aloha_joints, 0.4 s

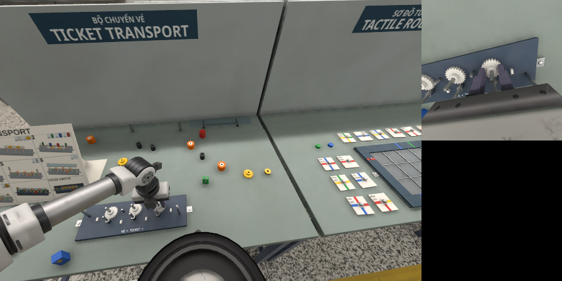R joints -92 102 110 136 96 68 -43, 528 153 856, 0 0 -100, 0 -100 0, 27. Torso joints 677. Base. Camera 250 -10 1470, 69 -9 -72, -12 -99 0
[-1.599, 1.775, 1.919, 2.368, 1.670, 1.184, -0.751, 0.25, 0.677, 0.000, 0.000, 0.000]

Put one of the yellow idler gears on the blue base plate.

[-1.604, 1.786, 1.902, 2.373, 1.651, 1.189, -0.747, 0.25, 0.678, 0.000, 0.000, 0.000]
